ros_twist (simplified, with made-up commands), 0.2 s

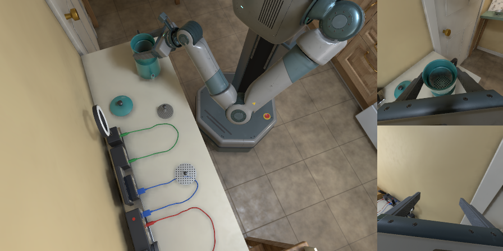R 492 -411 1432, 95 7 -29, 8 -100 -1, 128. L 442 -289 1028, 33 -71 -62, -91 -41 0, 97. Base. Camera 784 322 1917, -25 -25 -94, -72 70 1

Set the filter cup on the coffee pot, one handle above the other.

right_twist: {linear: {x: 0.000, y: 0.000, z: 0.000}, angular: {x: 0.00, y: 0.00, z: 0.00}}
right_gripper: {position: 0.128}
left_twist: {linear: {x: 0.002, y: -0.003, z: -0.002}, angular: {x: 0.00, y: 0.00, z: 0.00}}
left_gripper: {position: 0.128}
cmd_vel: {linear: {x: 0.000, y: 0.000}, angular: {z: 0.00}}
